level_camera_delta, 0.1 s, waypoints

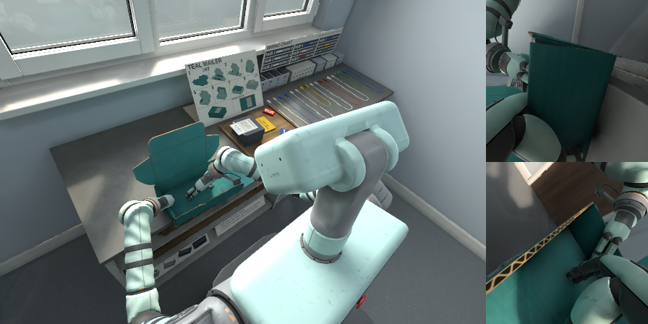R -54 804 525, -14 98 16, -80 -2 -60, 81, tips 13 -10 103, 17 87 105, 3 90 105. L -183 797 466, -30 82 50, -81 6 -58, 5, tips 11 -26 104, 18 -43 105, 3 -44 105. Base. Camera 1537, 11 75 66, 99 -14 0

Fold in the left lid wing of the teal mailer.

R500510501500501498490t506504501i503487503m500499500 L497506500501501501495t501496499i500502499m500502499 B500500500
